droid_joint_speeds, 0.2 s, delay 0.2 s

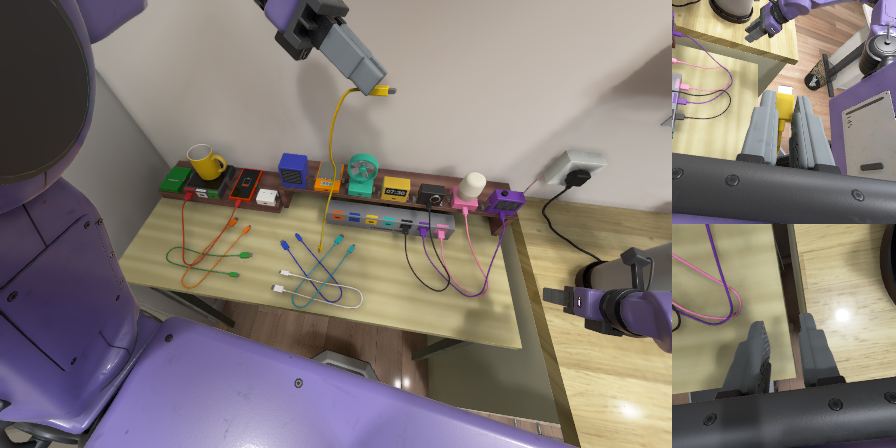R joints 55 109 109 136 59 57 14, 401 -388 147, 43 5 -90, 12 -99 0, 28. L joints 169 -18 -14 94 126 -140 140, 430 66 518, -22 -83 -52, -95 6 32, 16. Torso joints 827. Base. Head 16 57. Camera 117 19 679, 52 15 -84, 28 -96 0

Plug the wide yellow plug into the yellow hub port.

[0.00, 0.00, 0.01, 0.00, 0.01, 0.01, -0.01, 0.70, 0.00, 0.16, 0.39, -0.07, -0.39, 0.98, -0.26, 0.99, -0.003, 0.000, 0.000, 0.00, 0.00, 0.00]
